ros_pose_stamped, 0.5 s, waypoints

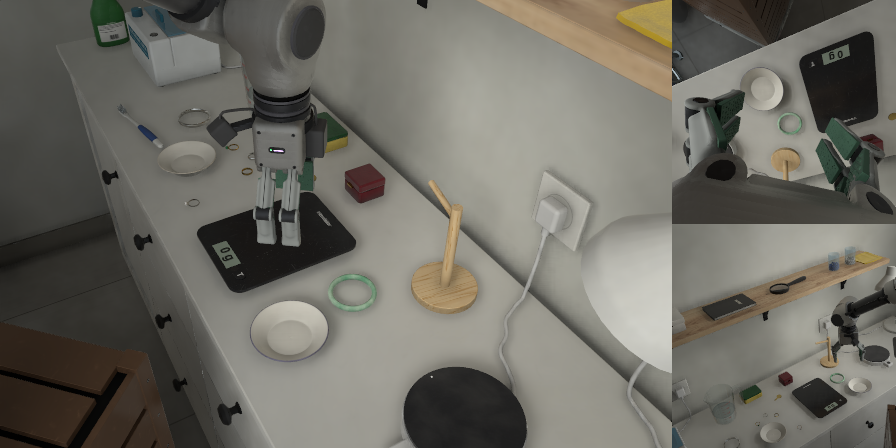R 517 415 990, -1 0 -100, -14 99 0, 100. Camera 739 -174 1500, -20 74 -65, 96 26 0
pose: {position: {x: 0.5170, y: 0.4152, z: 0.9902}, orientation: {x: 0.072, y: -0.997, z: 0.002, w: 0.003}}
gripper: {position: 0.0999}

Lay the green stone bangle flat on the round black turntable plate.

pose: {position: {x: 0.5801, y: 0.4598, z: 0.8989}, orientation: {x: 0.151, y: -0.989, z: -0.001, w: 0.000}}
